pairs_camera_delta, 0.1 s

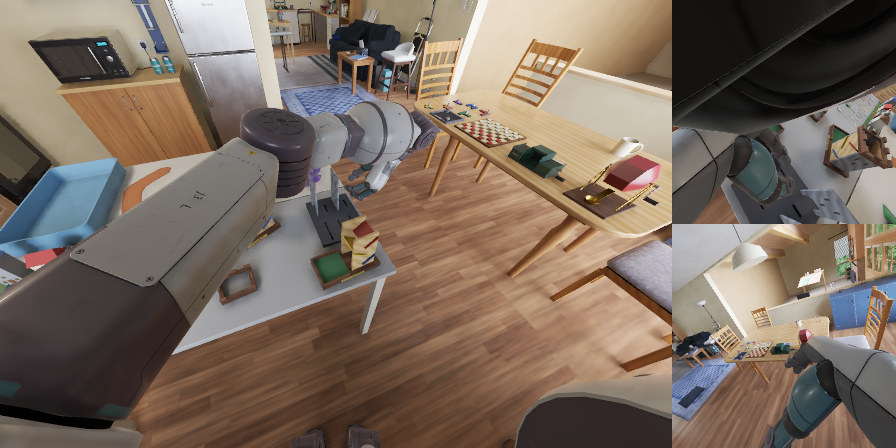R 570 -108 263, -37 -11 92, 90 -29 32, 119, tips 21 -14 152, 30 130 154, 6 130 155. L 53 -140 760, -64 9 76, 18 -95 27, 17, tips 21 -39 153, 30 -76 154, 6 -77 154. Base. Head -4 48. Camera 732, 0 -67 -75

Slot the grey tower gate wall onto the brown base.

R: position x=+0 y=-1 z=-1 rotation rx=+0.1 ry=+0.0 rz=+0.0 | L: position x=-17 y=-12 z=+7 rotation rx=-5.0 ry=+5.3 rz=+6.7 grip=+1 thumb thumb_x=+0 thumb_y=+0 thumb_z=+0 middle middle_x=+0 middle_y=+1 middle_z=+0 | base forward=+0 left=+0 turn_left=+0.0
